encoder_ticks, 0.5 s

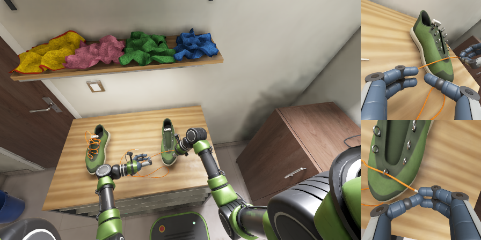R joints -13 -1 102 36 -95 79, 480 -74 961, 26 -1 -97, 39 -91 11, 0, tips 0 -4 128, 12 4 131, -12 4 130. L joints 18 -7 83 81 -98 25, 481 120 954, 58 -64 -50, -49 -77 41, 10, tips 0 14 130, 12 -13 131, -12 -13 131. Torso joints 788. Base. Camera 107 -10 1785, 59 -9 -80, -15 -99 0
1903,2042,3209,2452,967,2952,0,0,-4,128,12,4,131,-12,4,130,2248,1971,2997,2969,933,2337,10,0,14,130,12,-13,131,-12,-13,131,788,0,0,2048

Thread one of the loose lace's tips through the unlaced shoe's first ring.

2088,1926,3325,2356,863,2750,0,0,-2,128,12,2,129,-12,2,129,2248,1972,2996,2969,933,2337,10,0,14,130,12,-13,131,-12,-14,131,788,0,0,2048
